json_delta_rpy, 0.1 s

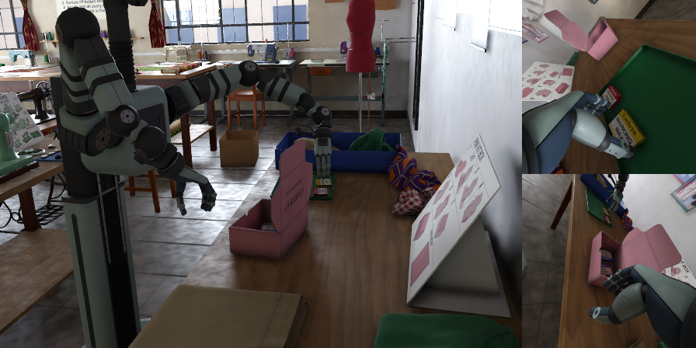R 387 -248 144, 0 -1 -100, 58 82 -1, 40, tips 13 13 105, 18 65 105, 3 65 105, -11 66 102. L 522 394 51, 1 0 -100, -31 95 0, 75, tips 12 5 105, 18 -83 105, 3 -83 105, -10 -84 103. Base. Camera 965 -1262 577, -35 89 -29, 93 36 -4

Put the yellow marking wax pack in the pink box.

{"left": {"position": {"x": 0.7, "y": 1.0, "z": -9.6}, "rotation": {"roll": 0.0, "pitch": 0.0, "yaw": 0.5}}}
